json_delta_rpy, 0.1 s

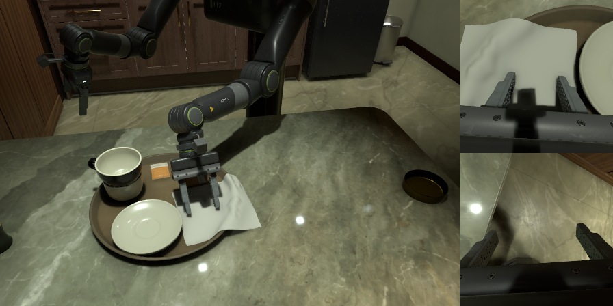R 661 -239 81, 10 -29 -95, -29 -92 25, 110. L 741 326 20, 35 46 -81, 80 -60 0, 58. Camera 1188 720 648, -64 -45 -62, -58 82 0

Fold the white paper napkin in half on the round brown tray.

{"left": {"position": {"x": -0.2, "y": -0.3, "z": 1.0}}}
